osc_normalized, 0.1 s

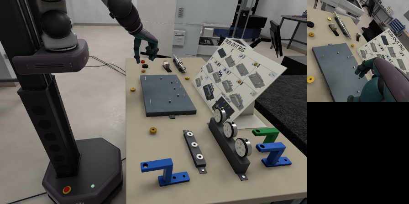R 405 -155 1074, 0 0 -100, 87 48 0, 53, tips 15 14 124, 23 81 125, 6 81 125, -10 40 66, -22 39 59. Base. Camera 302 -880 1331, 17 82 -55, 98 -18 4

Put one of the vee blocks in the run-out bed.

[0.067, 0.118, -0.038, -0.003, -0.001, 0.090, -0.15, 0.000, 0.000, 0.000, 0.000, 0.000, 0.000, 0.000, 0.000, 0.000, 0.000, 0.000, 0.000, 0.000, 0.000, 0.000, 0.000, 0.000, 0.000]
